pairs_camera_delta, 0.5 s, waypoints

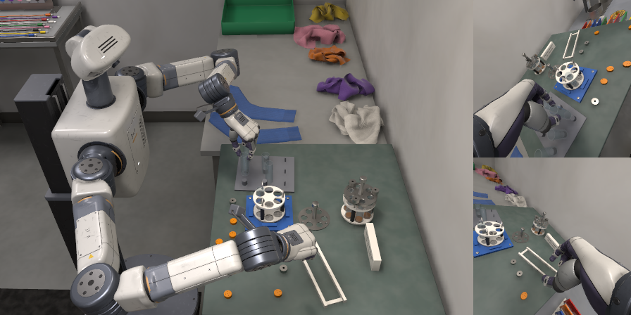R 128 215 1107, 5 53 85, 83 -49 25, 21, tips 15 22 125, 15 71 126, 7 44 74, -10 40 66, -22 39 59. L 23 -9 1453, 4 76 65, -84 -32 43, 10, tips 15 -29 124, 15 -63 125, 7 -45 63, -10 -41 56, -21 -41 51. Camera 1069, -4 -76 -65

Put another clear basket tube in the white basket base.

R: position x=+0 y=+0 z=+0 grip=-1 thumb thumb_x=+0 thumb_y=+0 thumb_z=-1 index index_x=+0 index_y=+0 index_z=+0 middle middle_x=+0 middle_y=+0 middle_z=+0 ring ring_x=+0 ring_y=+0 ring_z=+0 little little_x=+1 little_y=-1 little_z=-1 | L: position x=+51 y=+1 z=-104 grip=-10 thumb thumb_x=+2 thumb_y=-13 thumb_z=-3 index index_x=+2 index_y=+13 index_z=-4 middle middle_x=+0 middle_y=+0 middle_z=+0 ring ring_x=+0 ring_y=-2 ring_z=-1 little little_x=+0 little_y=+0 little_z=+0
